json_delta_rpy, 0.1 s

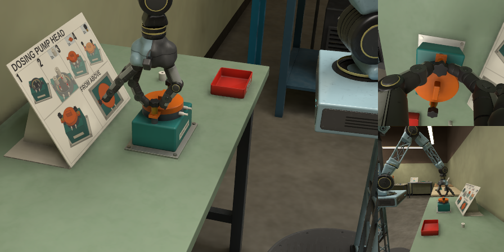R 585 188 148, -1 0 -100, 100 1 -1, 23, tips 0 -25 175, 30 119 162, 0 21 178, -30 119 162. Camera 248 1566 856, 15 -86 -48, -98 -19 3

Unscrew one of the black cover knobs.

{"arm": {"rotation": {"roll": 0.2, "pitch": 0.1, "yaw": 10.1}, "grip": 0.05, "thumb": {"thumb_x": 0.0, "thumb_y": -1.1, "thumb_z": 0.2}, "index": {"index_x": 0.0, "index_y": -2.4, "index_z": 1.9}, "ring": {"ring_x": 0.0, "ring_y": -2.4, "ring_z": 1.9}}}
